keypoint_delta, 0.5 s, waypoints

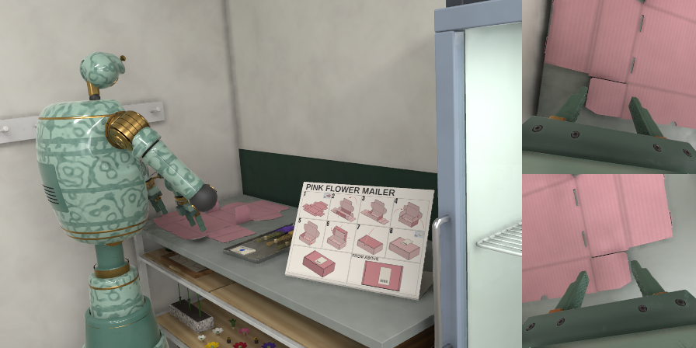R -301 578 1957, 24 94 25, 59 7 -81, 70. L -498 578 2240, 32 94 14, 55 -7 -83, 70. Base. Camera 635, -2 20 98, 100 9 0

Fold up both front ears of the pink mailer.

R501537497500500502500501502 L498537503501499498501500498 B500500500
